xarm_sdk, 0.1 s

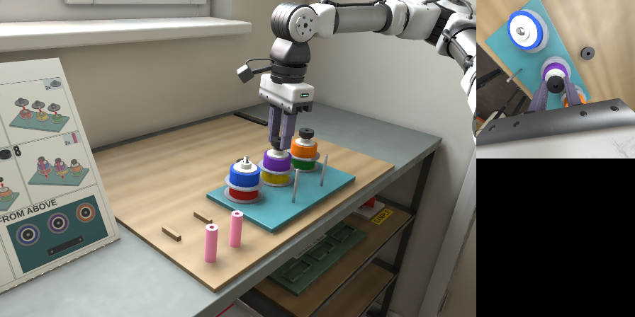R 612 48 110, 0 0 -100, 95 -31 0, 31. Base. Camera 185 676 404, 59 -70 -41, -74 -67 7
arm.set_servo_cartesian([611.8, 48.1, 109.6, -179.9, -0.1, 71.8])
arm.set_gripper_position(240)
base.move(0.0, 0.0, 0.0)

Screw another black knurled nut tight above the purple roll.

arm.set_servo_cartesian([611.8, 48.1, 109.7, -179.9, -0.1, 44.8])
arm.set_gripper_position(175)
base.move(0.0, -0.1, 0.0)
